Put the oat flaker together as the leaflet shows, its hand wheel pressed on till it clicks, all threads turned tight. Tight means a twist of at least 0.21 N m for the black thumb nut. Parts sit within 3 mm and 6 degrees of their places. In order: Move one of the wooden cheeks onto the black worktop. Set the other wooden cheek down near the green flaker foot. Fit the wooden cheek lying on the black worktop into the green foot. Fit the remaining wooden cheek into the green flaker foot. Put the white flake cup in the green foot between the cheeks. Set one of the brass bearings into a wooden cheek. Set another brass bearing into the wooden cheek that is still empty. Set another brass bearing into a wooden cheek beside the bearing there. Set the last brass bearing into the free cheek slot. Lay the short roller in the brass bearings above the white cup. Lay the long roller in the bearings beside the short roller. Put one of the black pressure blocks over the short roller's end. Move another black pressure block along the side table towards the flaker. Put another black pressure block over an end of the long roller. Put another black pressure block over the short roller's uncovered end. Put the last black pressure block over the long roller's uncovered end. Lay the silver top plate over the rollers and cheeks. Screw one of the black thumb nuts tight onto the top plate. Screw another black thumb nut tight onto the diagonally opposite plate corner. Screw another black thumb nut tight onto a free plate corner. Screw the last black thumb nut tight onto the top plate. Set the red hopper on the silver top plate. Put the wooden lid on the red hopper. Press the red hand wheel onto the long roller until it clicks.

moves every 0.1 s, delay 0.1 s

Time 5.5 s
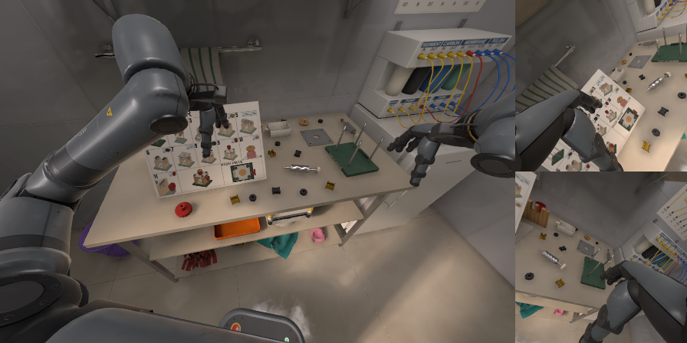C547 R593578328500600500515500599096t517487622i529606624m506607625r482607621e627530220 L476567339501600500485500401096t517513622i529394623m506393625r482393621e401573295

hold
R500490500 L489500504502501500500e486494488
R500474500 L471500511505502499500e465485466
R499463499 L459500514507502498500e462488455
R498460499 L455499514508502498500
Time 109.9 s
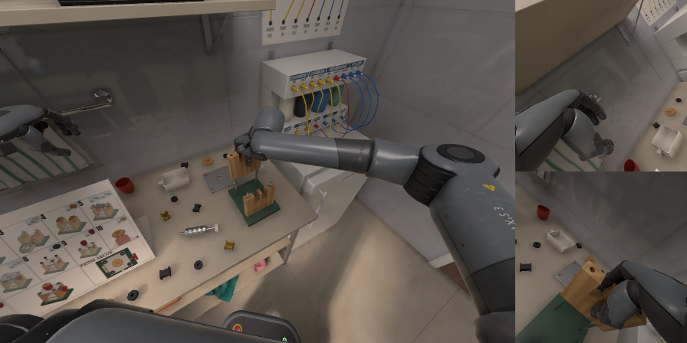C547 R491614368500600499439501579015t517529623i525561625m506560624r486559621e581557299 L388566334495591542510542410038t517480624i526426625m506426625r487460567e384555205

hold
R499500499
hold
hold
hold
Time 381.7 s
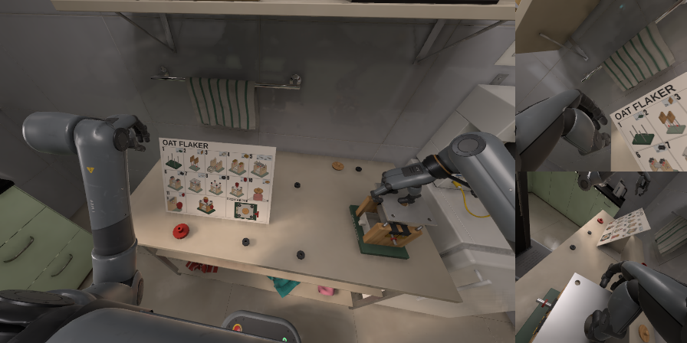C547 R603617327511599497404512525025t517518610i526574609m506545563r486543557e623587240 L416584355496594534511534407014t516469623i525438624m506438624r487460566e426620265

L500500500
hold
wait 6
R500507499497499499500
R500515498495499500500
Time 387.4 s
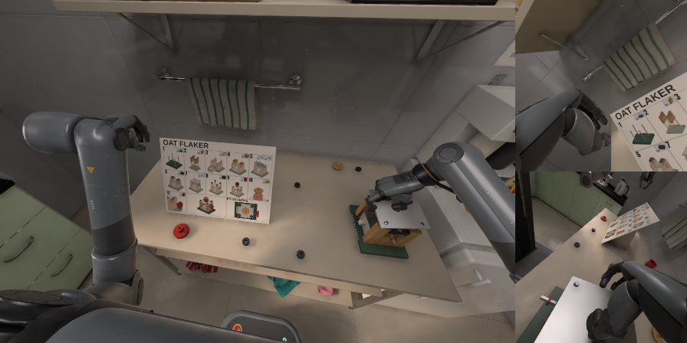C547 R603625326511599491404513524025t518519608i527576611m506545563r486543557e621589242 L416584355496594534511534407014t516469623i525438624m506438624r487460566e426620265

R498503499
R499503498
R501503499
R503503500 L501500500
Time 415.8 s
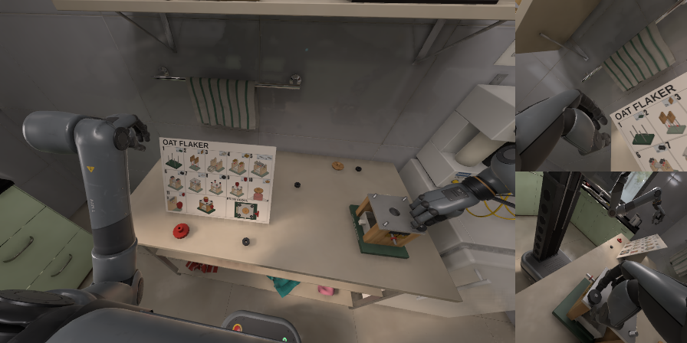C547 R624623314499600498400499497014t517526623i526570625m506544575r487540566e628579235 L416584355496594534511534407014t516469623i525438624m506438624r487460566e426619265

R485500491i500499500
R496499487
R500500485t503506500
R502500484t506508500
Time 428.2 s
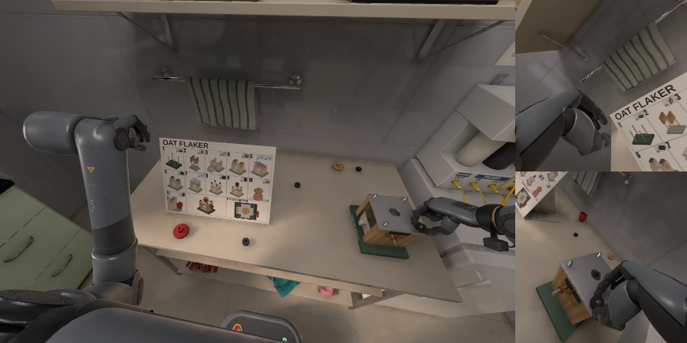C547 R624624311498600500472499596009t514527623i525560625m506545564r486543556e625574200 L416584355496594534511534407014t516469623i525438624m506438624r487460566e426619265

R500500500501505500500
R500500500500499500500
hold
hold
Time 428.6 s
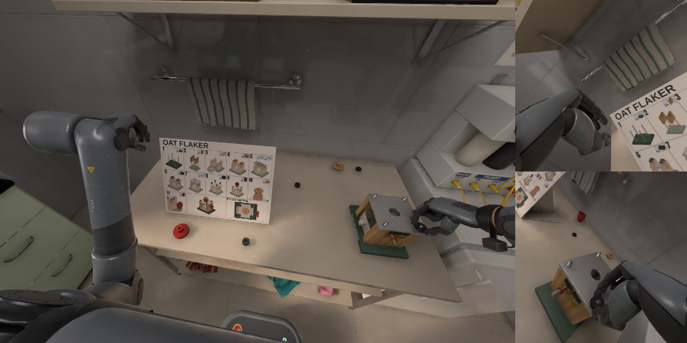C547 R624624311498600500471499596009t514527623i525560625m506545564r486543556e625574200 L416584355496594534511534407014t516469623i525438624m506438624r487460566e426619265

hold
Rt518544478i498460474
Rt514534487i498468482
Rt506512497i499488496
Rt500499500i500501500
Ri500501500
Rt501499500i500502500
R500500500t502498500i500502500
Rt502496500i500506500m500500502r500499502
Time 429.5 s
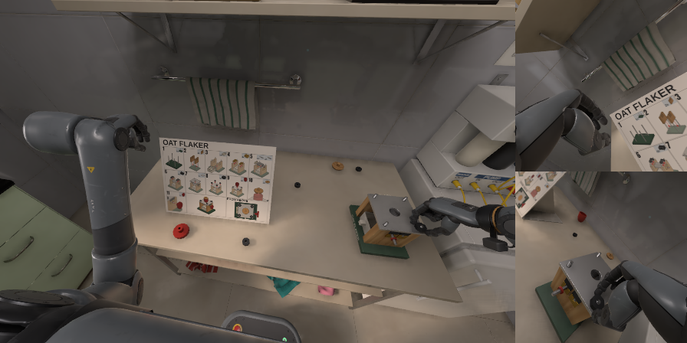C547 R624624311498600500472499596014t513524623i525563625m506545564r486543556e625574199 L416584355496594534511534407014t516469623i525438624m506438624r487460566e426619265

Rt503492500i501512499m500499505r500499505
Rt503494500i501509500m500498507r500499505
Rt502498500m500499507r500499505
R500497500t501502500m500500506r500499505
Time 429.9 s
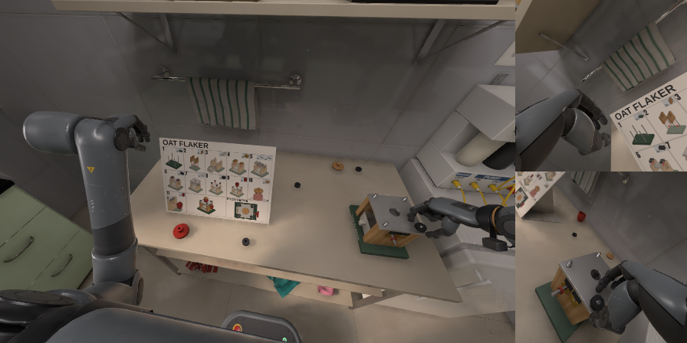C547 R624624311498600500472499596025t516517623i526573625m506543570r487542561e625574199 L416584355496594534511534407014t516469623i525438624m506438624r487460566e426619265

R500480500i500499500r500499505
R500466500
R500474499m500500501
R499490500
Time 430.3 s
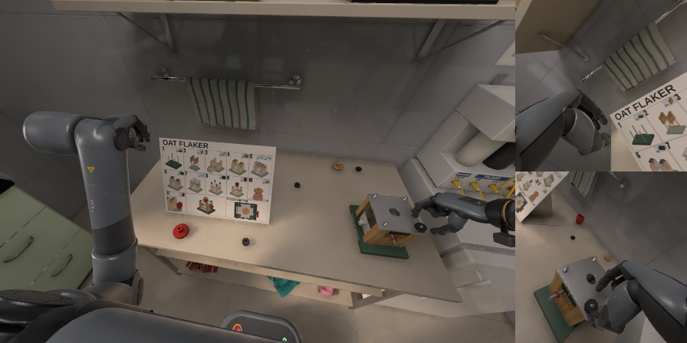C547 R624615311498600501472499596022t517519623i526573625m506544574r487540566e625572199 L416584355496594534511534407014t516469623i525438624m506438624r487460566e426619265

R500499500
hold
R499501501t500497500i501503500
R493501508t500496500i501504500
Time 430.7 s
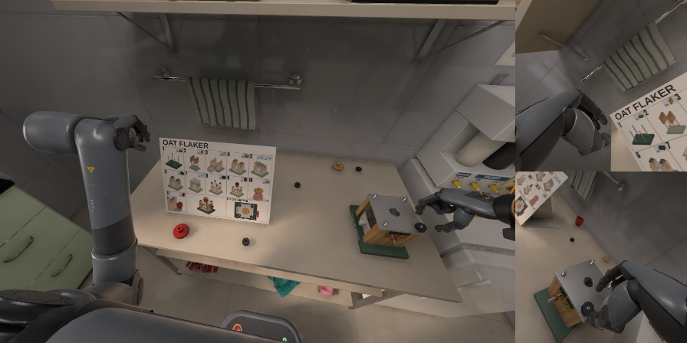C547 R624614311498600500472499596022t517519623i526573625m506543575r487540566e625572199 L416584355496594534511534407014t516469623i525438624m506438624r487460566e426619265

R484502516500498500500
R474504527500497500500
R467506535500496500500
R464506538500496499500
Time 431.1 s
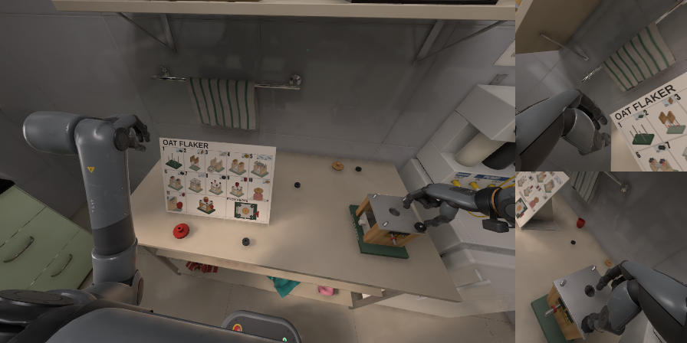C547 R615616320498600500469499595028t517516623i526577625m506543575r487540566e629569210 L416584355496594534511534407014t516469623i525438624m506438624r487460566e426619265

R463506538500496499500
R463506538501496500500
R463507538501495500500
R462507539501495500500
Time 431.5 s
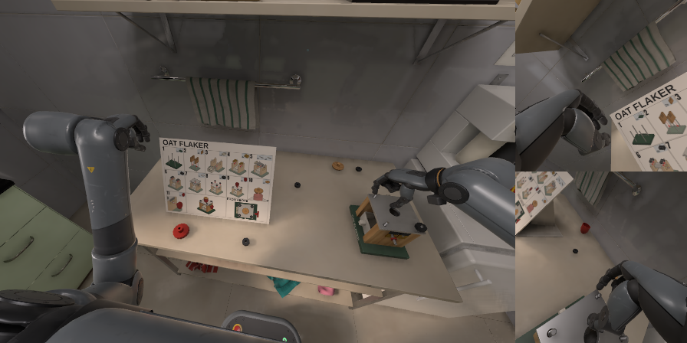C547 R600619335499600499464500593028t517516623i526577625m506543575r487540566e630574229 L416584355496594534511534407014t516469623i525438624m506438624r487460566e426619265

R462506539501496500500
R462506538501496500500
R462506538501496500500
R462506538501495500500
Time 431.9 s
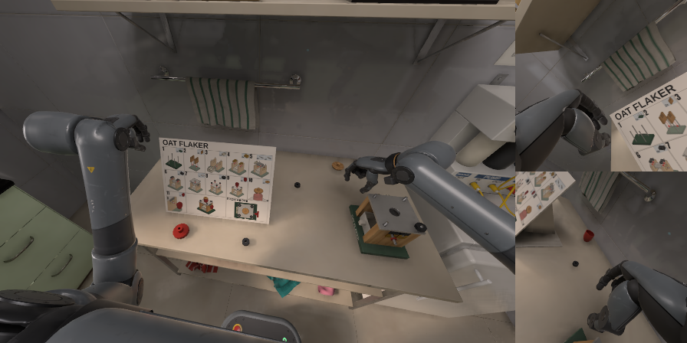C547 R584621352499600499457500591028t517516623i526577625m506543575r487540566e623583248 L416584355496594534511534407014t516469623i525438624m506438624r487460566e426619265

R463506538500495500500
R463506537500496500500
R463507537501496499500
R464510537501496499500
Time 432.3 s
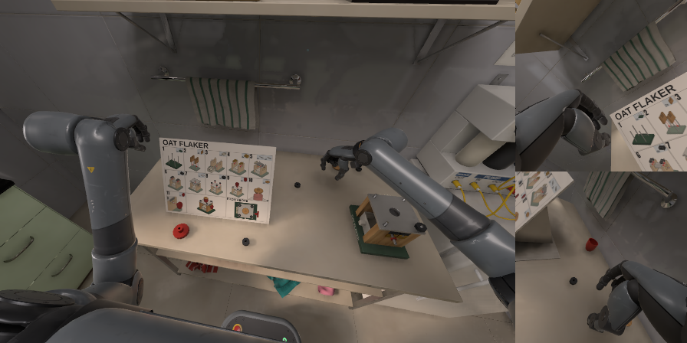C547 R568624368499600499452501587028t517516623i526577625m506543575r487540566e611587267 L416584355496594534511534407014t516469623i525438624m506438624r487460566e426619265

R467516534501496500500
R477530524
R488542512501499500500
R496540504
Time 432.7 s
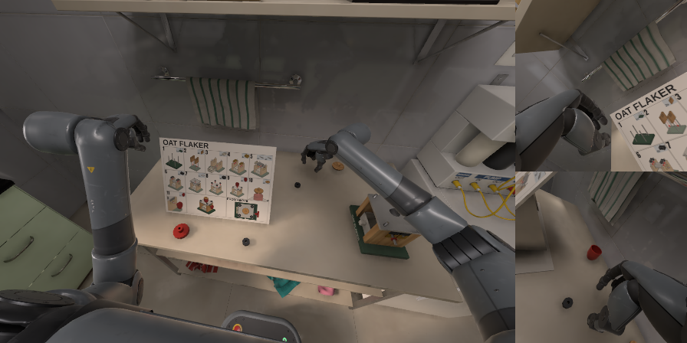C547 R556634380500600499447501585028t517516623i526577625m506543575r487540566e600589277 L416584355496594534511534407014t516469623i525438624m506438624r487460566e426619265

R500531500
R501516499
R500506499
hold
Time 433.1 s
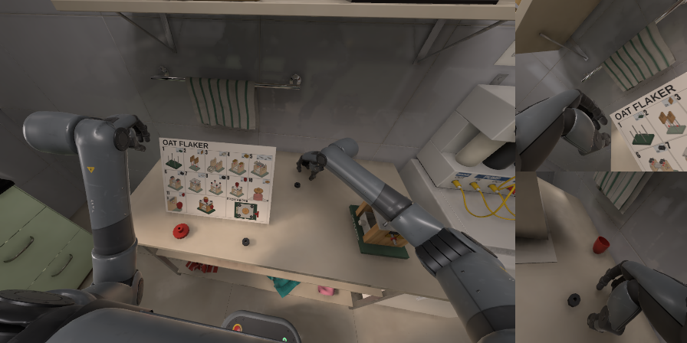C547 R555645381500600500447500585028t517516623i526577625m506543575r487540566e597592277 L416584355496594534511534407014t516469623i525438624m506438624r487460566e426619265

R500500500
hold
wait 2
R491507496500506500500t500506500i500495500
R483515492500511500500
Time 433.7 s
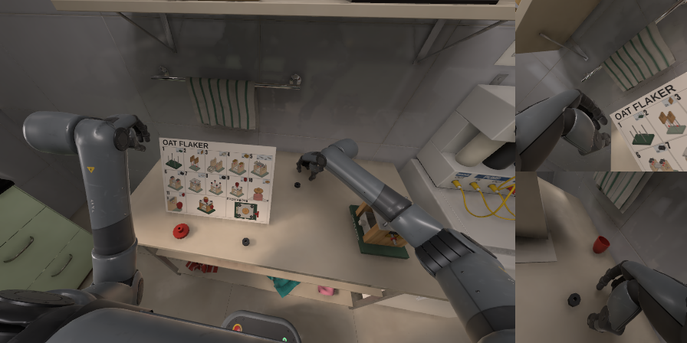C547 R555645381500600500448500586028t517516623i526577625m506543575r487540566e597593276 L416584355496594534511534407014t516469623i525438624m506438624r487460566e426619265

R482521491500510500500i500495500
R487523494500507500500t500504500i500495500
R494524497500504500500i500495500
R498522499t500503500i500494500
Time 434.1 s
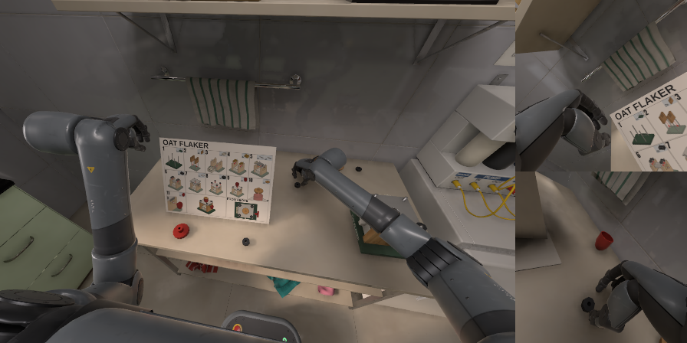C547 R548654378500600499460501592018t517522623i526570625m506543575r487540566e593599274 L416584355496594534511534407014t516469623i525438624m506438624r487460566e426619265

R500514500t500503500i500494500
Rt500503500i500494500
Rt500503500i500494500
Ri500496499
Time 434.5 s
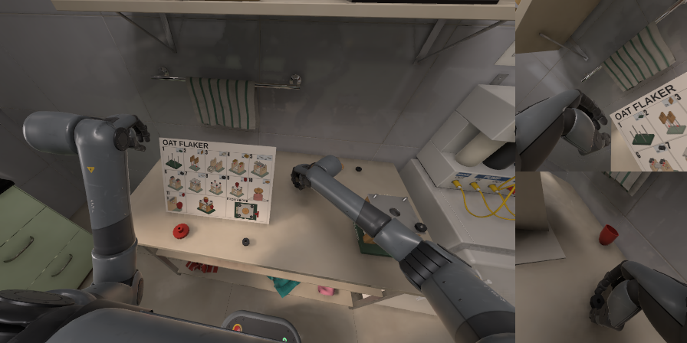C547 R548659378500600500460500592013t517525623i525564625m506543575r487540566e592600274 L416584355496594534511534407014t516469623i525438624m506438624r487460566e426619265

Rt501511498i499489496m500500498r500500498
Rt502519495i499482493m500500497r500500497
R501498500t502521494i498481492m500500497
R502489499t503522494i498480492m500500497r500500497
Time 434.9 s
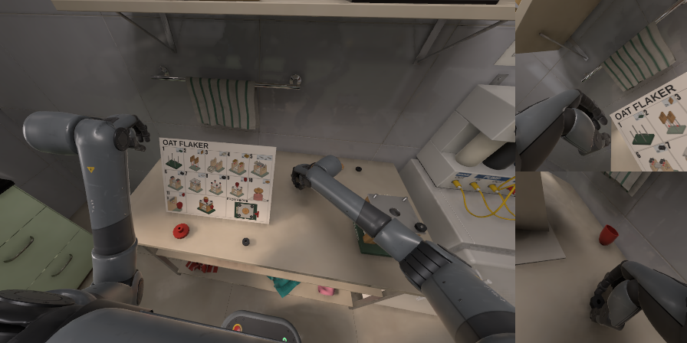C547 R548659378500600500460500592010t516526623i525562625m506544572r487541564e592600274 L416584355496594534511534407014t516469623i525438624m506438624r487460566e426619265

R505479496500499500500m500500497r500500497
R517473487500496500500t505521494m500500497
R530472479500493500500t506521494m500500497r500500497
R537471475500492500500e539483477
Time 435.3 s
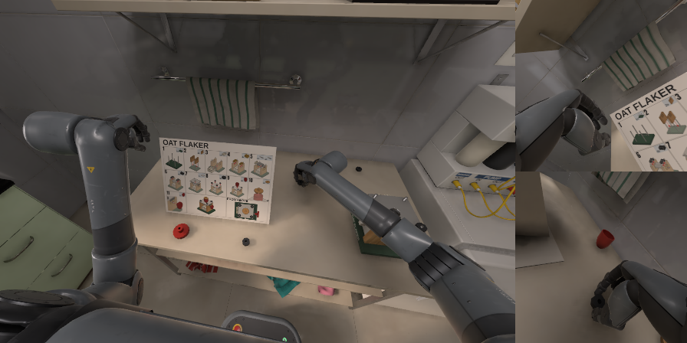C547 R553650374500600500457500590009t514527623i525562625m506544569r487541561e601597269 L416584355496594534511534407014t516469623i525438624m506438624r487460566e426619265

R538471474500491500500m500500497r500501497
R536471474499491500500
R536471474499491500500
R536470474499491501500t506521494m500501498r500501499
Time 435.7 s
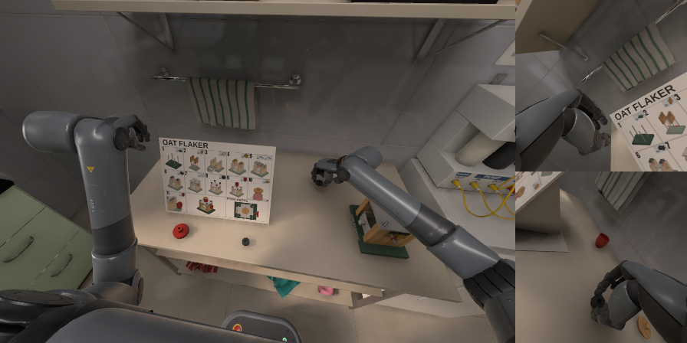C547 R571636362501600500444500583009t515527623i525562625m506544565r487541558e616588258 L416584355496594534511534407014t516469623i525438624m506438624r487460566e426619265

R537471474499492501500
R538471474499492500500
R537471474500491500500
R537470474500491500500
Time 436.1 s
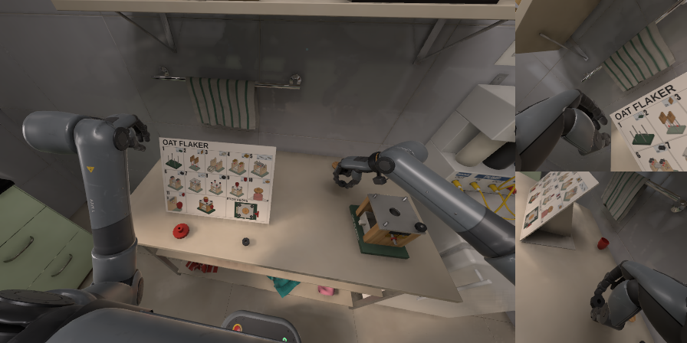C547 R585625352500600500436500577010t516527623i525562625m506545564r487542557e625579247 L416584355496594534511534407014t516469623i525438624m506438624r487460566e426619265

R537471475499491500500
R534477476499492500500
R530484479499493501500
R519496488
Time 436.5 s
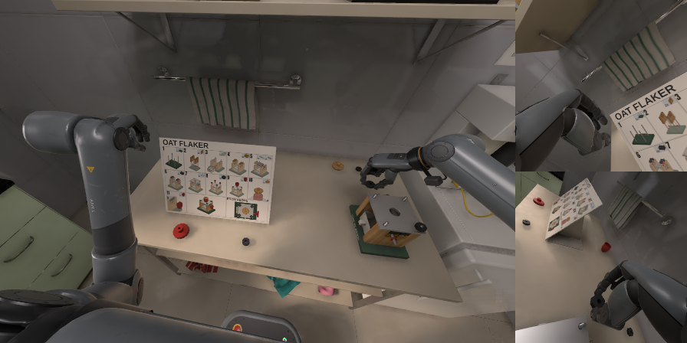C547 R600614342500600501427500568010t516527623i525562625m506545564r487542557e630570238 L416584355496594534511534407014t516469623i525438624m506438624r487460566e426619265

R507507496
R501508500
hold
hold
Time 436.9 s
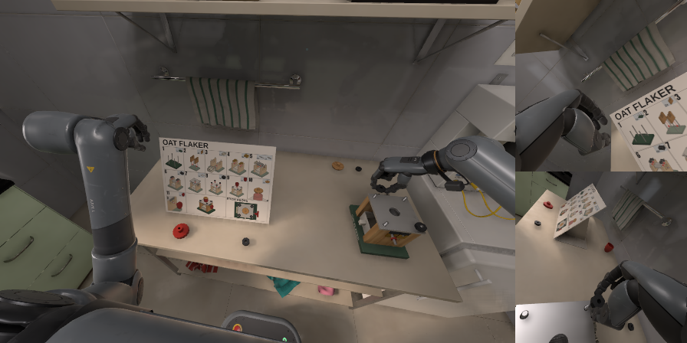C547 R603616340500600500425500567010t516527623i525562625m506545564r487542557e630571237 L416584355496594534511534407014t516469623i525438624m506438624r487460566e426619265

hold
hold
R500500500
Rt506521494r500501499
hold
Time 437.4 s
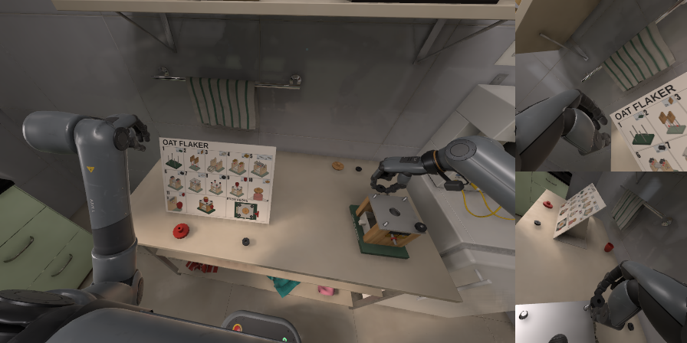C547 R603616340500600500426500567010t516527623i525562625m506545564r487542557e629571238 L416584355496594534511534407014t516469623i525438624m506438624r487460566e426619265

R500501499
R500507499500501500500
R501512499501502500500
R500509499
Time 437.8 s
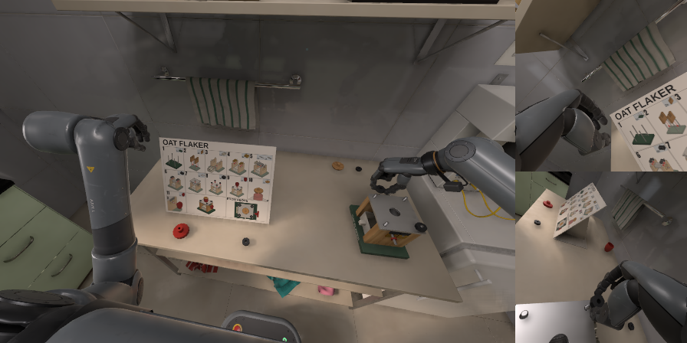C547 R603618340500600500426500567010t517526623i525562625m506545564r486543556e629572237 L416584355496594534511534407014t516469623i525438624m506438624r487460566e426619265

hold
R500500500
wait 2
R500501500
R500502500
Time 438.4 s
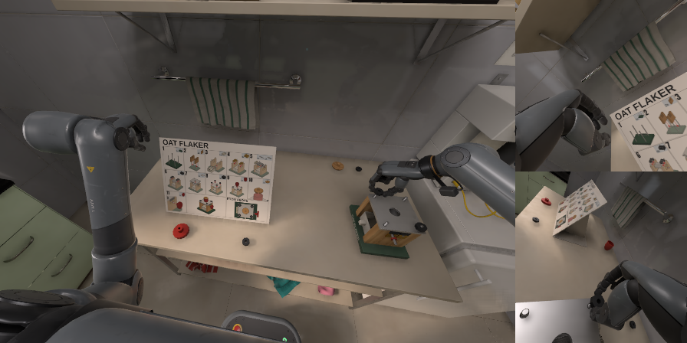C547 R603619340500600501427499568010t517526623i525562625m506545564r486543556e629572236 L416584355496594534511534407014t516469623i525438624m506438624r487460566e426619265

R500504500
R500505500
R500506500
R500506500
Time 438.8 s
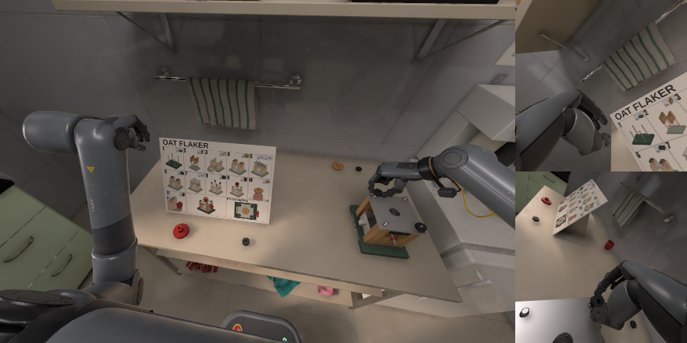C547 R603621340500600501427499568010t517526623i525562625m506545564r486543556e629573236 L416584355496594534511534407014t516469623i525438624m506438624r487460566e426619265

R500506499
R500506499
R500506500
R500505500
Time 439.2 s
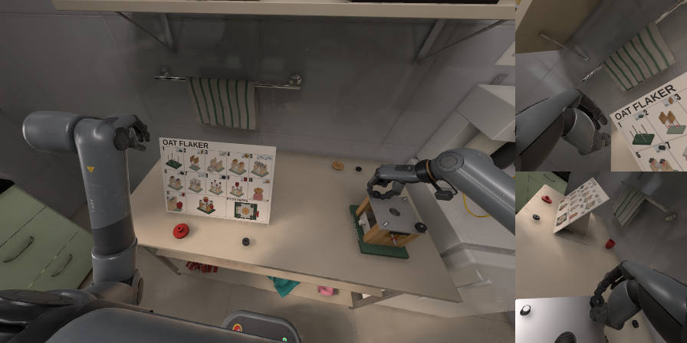C547 R603623340500600501427499568010t517526623i525562625m506545564r486543556e629574236 L416584355496594534511534407014t516469623i525438624m506438624r487460566e426619265

R500500500
hold
hold
hold
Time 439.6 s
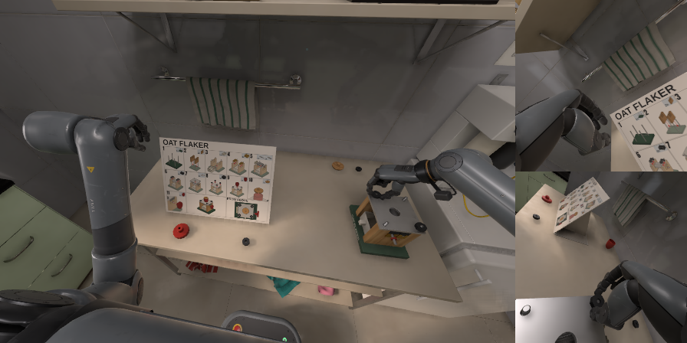C547 R603623340500600501427499568010t517526624i525562625m506545564r486543556e629574236 L416584355496594534511534407014t516469623i525438624m506438624r487460566e426619265

R500500500
hold
Rt502512497i499488496
Rt500501500i500499500
R501499502t500499500i500501500
R504499507t500499500i500501500
